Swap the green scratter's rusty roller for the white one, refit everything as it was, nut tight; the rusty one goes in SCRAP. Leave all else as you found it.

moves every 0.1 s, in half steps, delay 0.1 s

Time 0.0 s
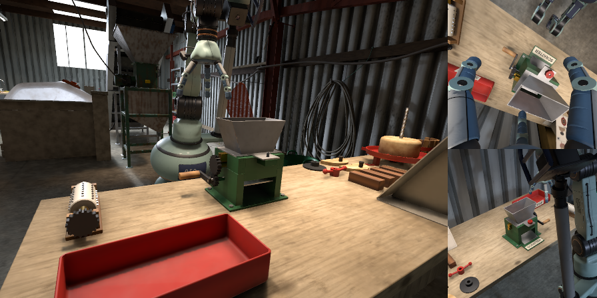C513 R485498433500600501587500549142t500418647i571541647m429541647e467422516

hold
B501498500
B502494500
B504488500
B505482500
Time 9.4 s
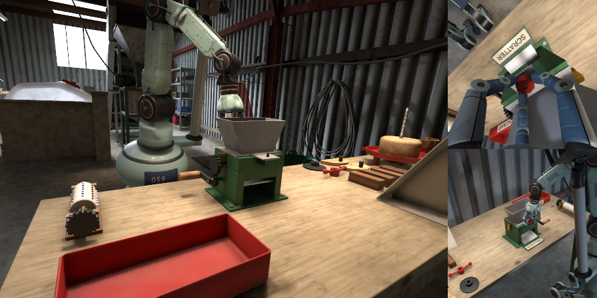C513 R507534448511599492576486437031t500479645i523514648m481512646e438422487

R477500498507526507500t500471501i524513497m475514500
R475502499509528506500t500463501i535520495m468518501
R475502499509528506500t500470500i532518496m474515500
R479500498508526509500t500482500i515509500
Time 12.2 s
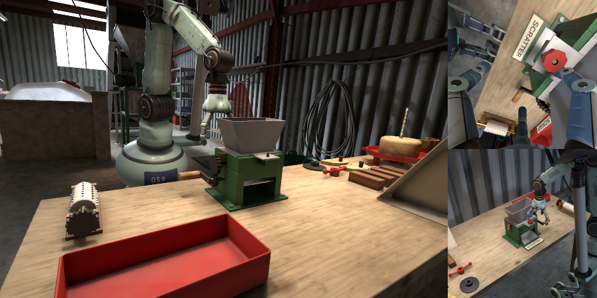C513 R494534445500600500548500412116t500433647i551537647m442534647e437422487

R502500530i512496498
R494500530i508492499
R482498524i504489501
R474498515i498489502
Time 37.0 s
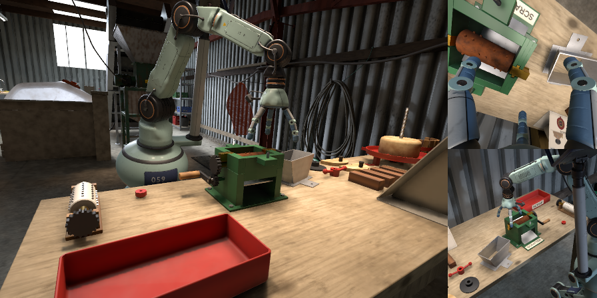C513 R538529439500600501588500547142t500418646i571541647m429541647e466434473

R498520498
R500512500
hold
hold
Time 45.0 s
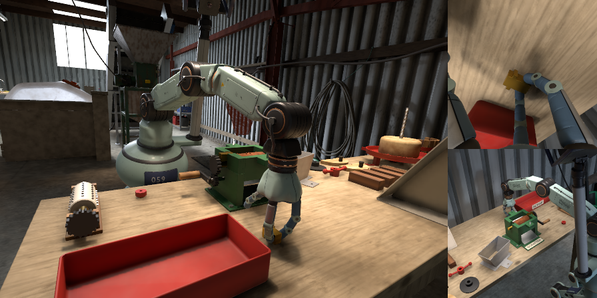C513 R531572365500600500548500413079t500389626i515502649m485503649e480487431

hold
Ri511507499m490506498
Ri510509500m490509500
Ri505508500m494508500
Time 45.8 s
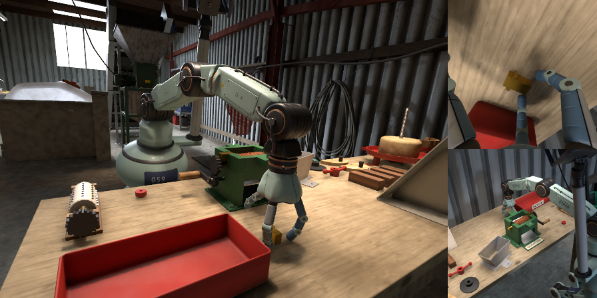C513 R531572365500600500549500413103t500389626i530516647m470516647e480487431

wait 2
R500478500
R500452502
R499428504500502500500
R495410507500506500500
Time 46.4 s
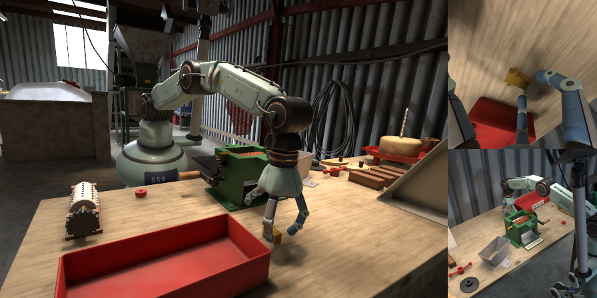C513 R531567365500600500549500413104t500389626i530516647m470517647e480485432

R489398518500516500500
R483396530500526500500
R478406541500534500500
R471416551500542500500
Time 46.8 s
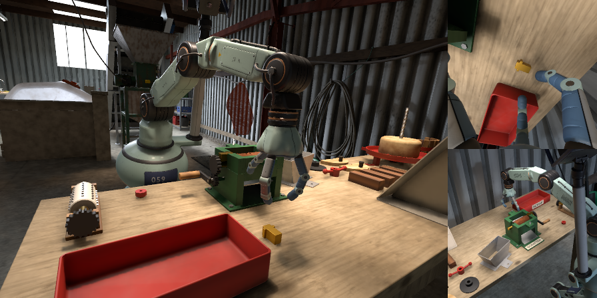C513 R529546369500600500538500408104t500389626i530516647m470517647e476471437

R468430555502548500500
R467442558502552500500
R465454560502554502500
R463464562502554502500
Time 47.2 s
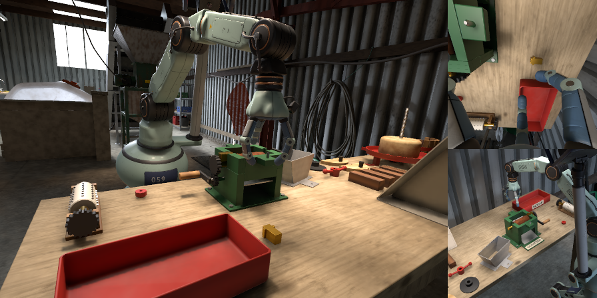C513 R522530381500600499504499400104t500389626i530516647m470517647e469451447

R462470565502556500500
R462476565502558500500
R462484565502558500500
R462490565502556500500
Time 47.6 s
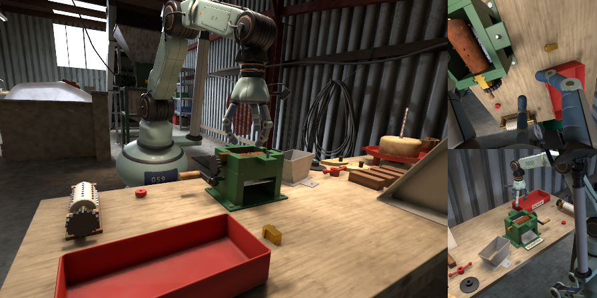C513 R514524395500600500462500407104t500389626i530516647m470517647e460438459

R464496564500556502500
R464504564500556502500
R468514555502550500500
R472520546502542500500
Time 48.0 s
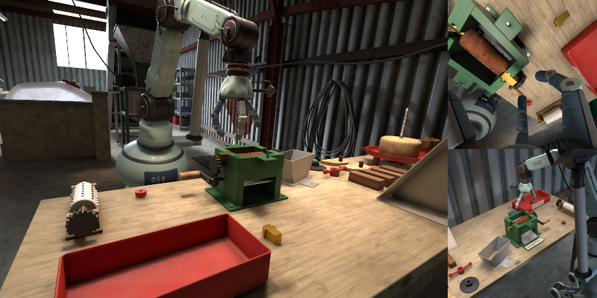C513 R506523409500600499427499432104t500389626i530516647m470517647e452430470

R480528533502528500500
R490532520500516500500
R496530509500508500500
R498522502
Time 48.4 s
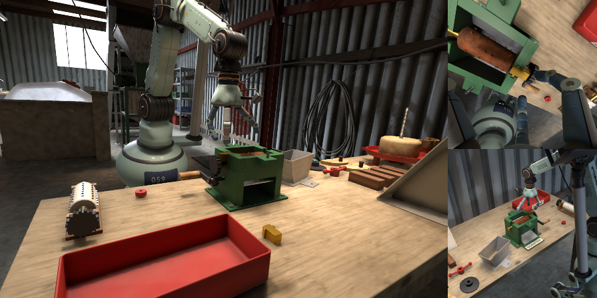C513 R501529417500600500413500451104t500389626i530516647m470517647e449427474

R500512500
R500504500
hold
hold
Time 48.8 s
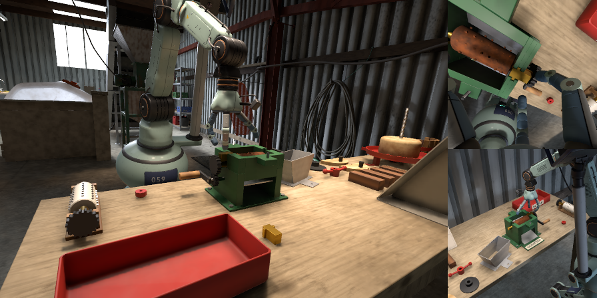C513 R501532417500600500413500451104t500389626i530516647m470517647e449428473

hold
R502522500
R504542499
R504540499
R502528502
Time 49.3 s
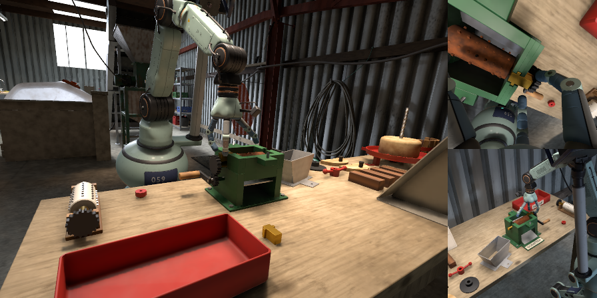C513 R502538417500600500413500451104t500389626i530516647m470517647e451429471

R500514502500500500500
hold
hold
Ri492496500m508496500
Ri488494502m511494502
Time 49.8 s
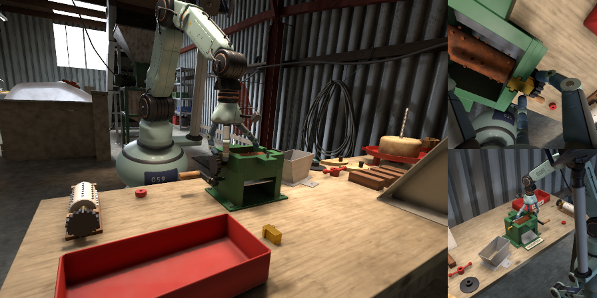C513 R502540417500600500413500451104t500389626i530516647m470517647e452430470

R500502500i488494502m511494502
Ri487493500m513492500
R500500500i484491496m516491497
Ri486492496m516491495
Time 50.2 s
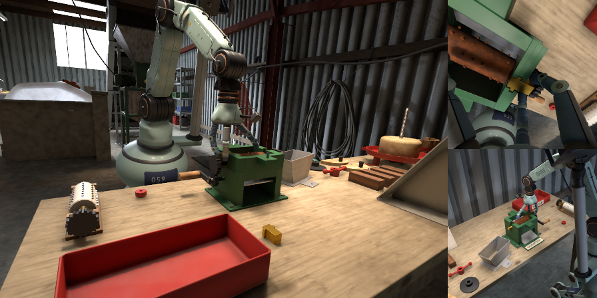C513 R502540417500600500413500451086t500389626i517510649m482510649e452430470

Ri481490492m519490492
Ri481491491
Rm518493492
Ri481493491
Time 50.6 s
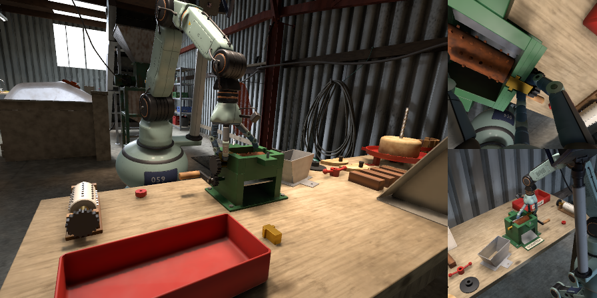C513 R501540417500600500413500451080t500389626i515506649m484506649e452430470

hold
hold
R498490498
R495478497
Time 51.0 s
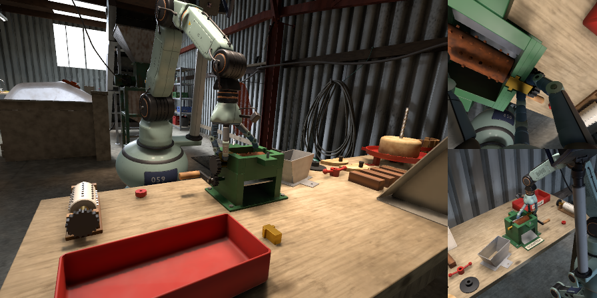C513 R501540417500600500413500451080t500389626i515506649m484506649e452430470

R495466497
R500456498
R503456495
R509456492
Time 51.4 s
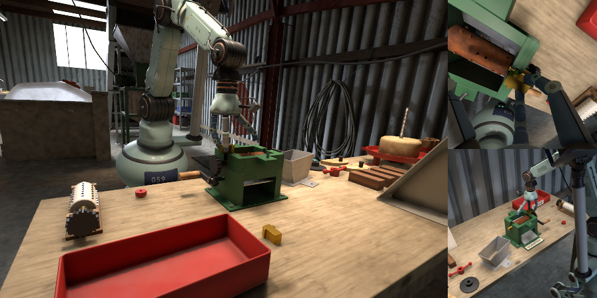C513 R501532416500600500413500451079t500389626i514503649m484503649e450428472

R524450479500496500500
R544448465500490500500
R565464448500484500500
R583486437500480500500
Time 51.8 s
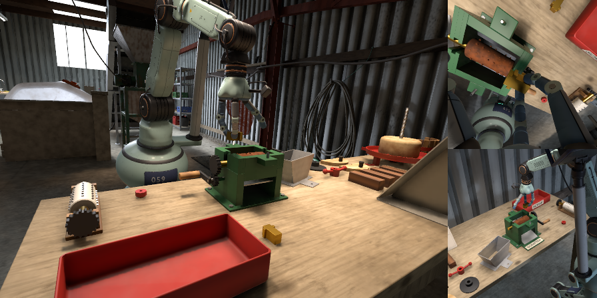C513 R508522411500600500415500447079t500389626i514503649m484503649e451429471

R589512433500476500500
R587534436500474500500
R584550439500474500500
R580562443498474498500
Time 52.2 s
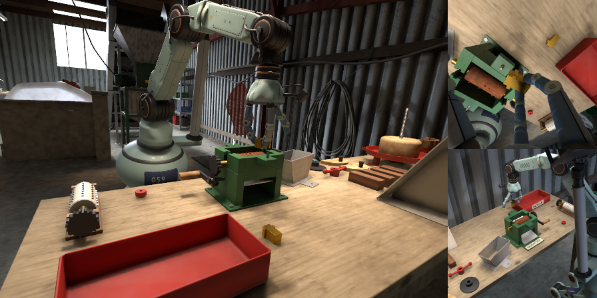C513 R527526396499600501426500432079t500389626i514502649m484503649e466442458

R575574448498474498500
R570584453500476498500
R560596462500478498500
R547602470498480498500
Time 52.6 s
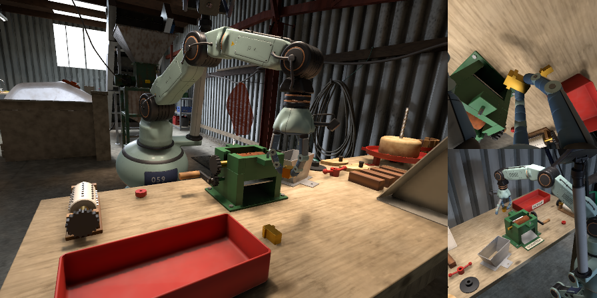C513 R543543385499600501440500420079t500389626i514502649m484503649e481463446

R529598484498486498500
R515590495500492498500
R502574502500496498500
R497560505
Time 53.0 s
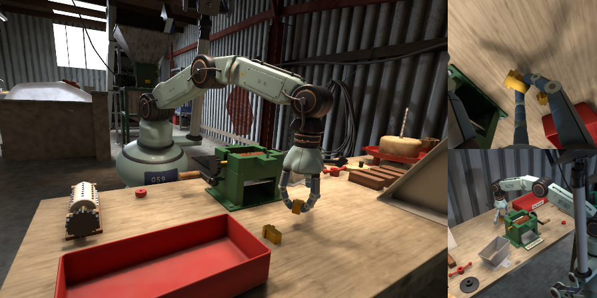C513 R548564383499600501448500415079t500389626i514502649m484503649e488480441

R497542505
R498524502
R500510500
R498504500500498500500
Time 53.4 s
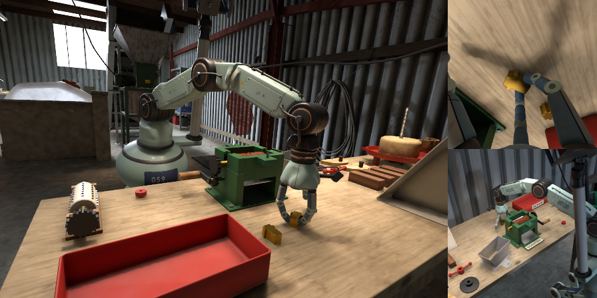C513 R548571383500600500448500414079t500389626i514502649m484503649e488483440

hold
R500504500500500500500
Rt500503503i502503499m497503499
Rt500516513i511507499m488507500
Rt500529519m489507499
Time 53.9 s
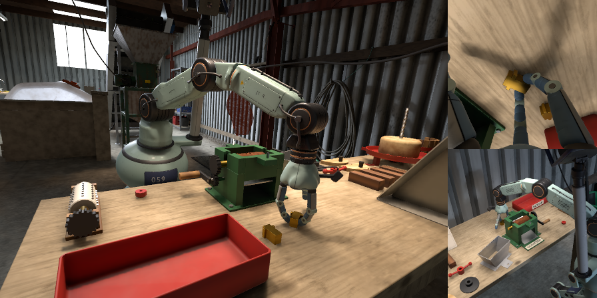C513 R548571383500600500449500414079t500389627i515502648m484502649e488483440

Rt500524515i512507499m487508500
Rt500520509i503505500m499504500
R500500500t500517504i498503500m504502500
Rt500516502i496502500m507501499
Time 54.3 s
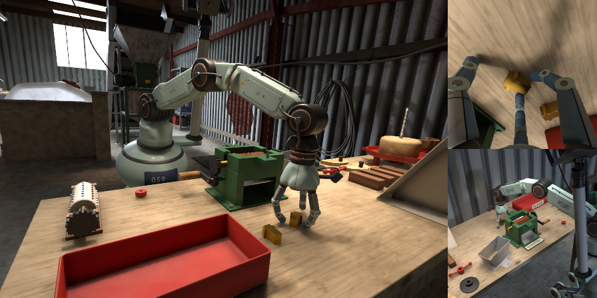C513 R548572383500600500449500414078t500418646i526510647m472511648e488483440

Rt500516500i497501500
Rt500515499i498501500
hold
Rt500505499
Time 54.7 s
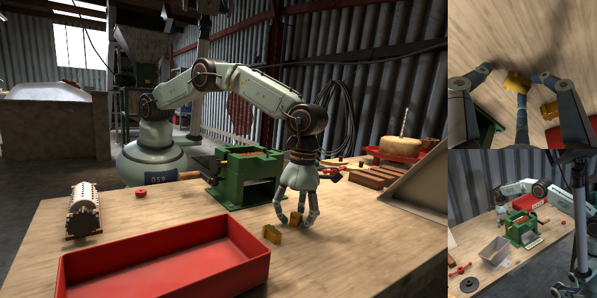C513 R548572383500600500449500414058t500439648i522512647m478512647e488483440

hold
hold
R500478500
R500452502
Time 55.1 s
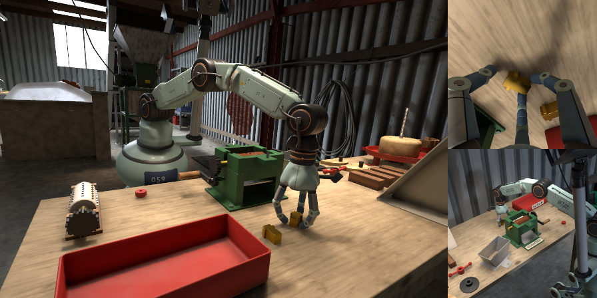C513 R548572383500600500449500414055t500444647i522512647m478512647e488483440

R497424505500498500500
R495404507500494500500
R489392516500488500500
R481390528500480500500
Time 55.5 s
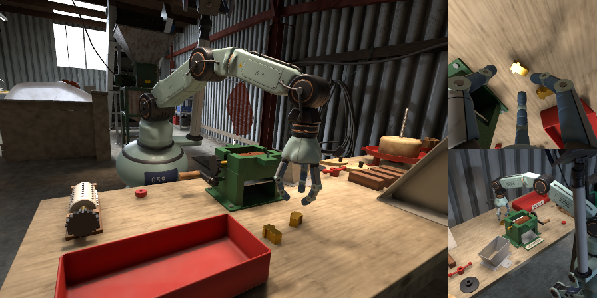C513 R547554384500600500452500412055t500444647i522512647m478512647e486475442

R471396540500470500500
R465412548498462500500
R460428557498456500500
R458440563498452502500
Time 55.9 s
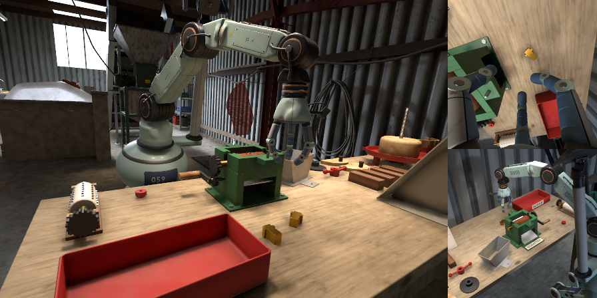C513 R541533393501600498474499403055t500444647i522512647m478512647e478456450

R456456566498448502500
R454470566498446500500
R452484569498446500500
R452496569498448502500
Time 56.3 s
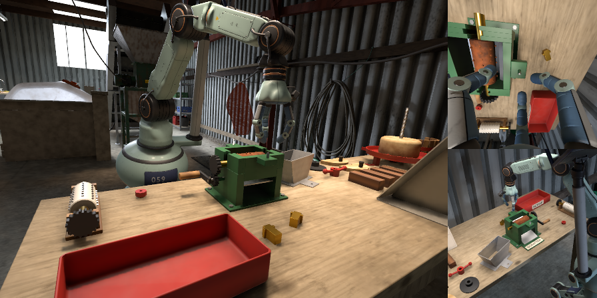C513 R530524408502600497514496401055t500444647i522512647m478512647e467440462

R459510559498454502500
R467522549500462502500
R478532533500474502500
R487538517500486502500
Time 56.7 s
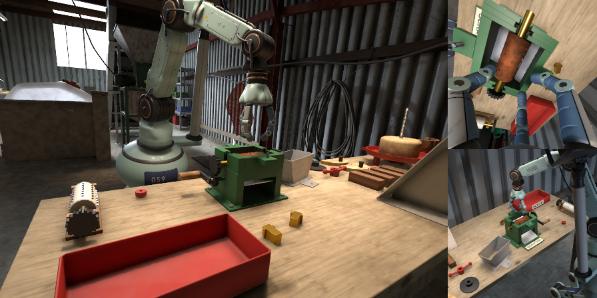C513 R522527420502600496545496411055t500444647i522512647m478512647e457431471

R495534507
R500524500500500500500
R500514500
hold
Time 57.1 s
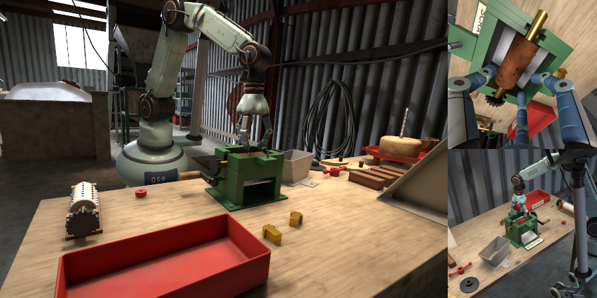C513 R521534422502600496549496413055t500444647i522512647m478512647e458431471

hold
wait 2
R500518500
R500534500
R500540500
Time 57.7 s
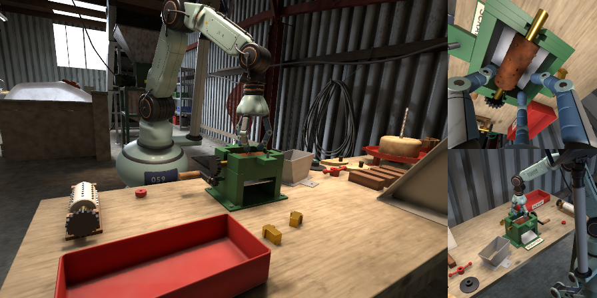C513 R521535422502600496549496413055t500444647i522512647m478512647e459432470

R500542500
R500536500
R500528500
R500520502
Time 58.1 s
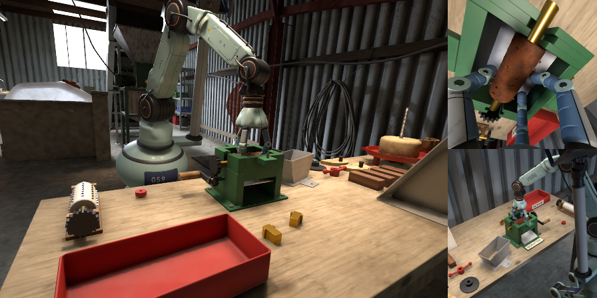C513 R521544422502600496549496413055t500444647i522512647m478512647e461434468

R500514502t500501500i500500499m500500499
R500510500t500502500i500499499
Rt500503500i500498498m500498498
Rt500504500i500498499
